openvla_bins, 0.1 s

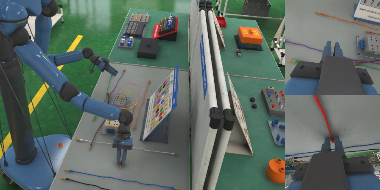R -107 333 1586, -10 99 11, 99 11 -6, 17. L -183 -147 2138, 78 57 28, -11 55 -83, 12. Base. Camera 1189, 6 -83 -56

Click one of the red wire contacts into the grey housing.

128 128 128 128 128 128 1 128 128 128 128 128 128 33 128 128 128
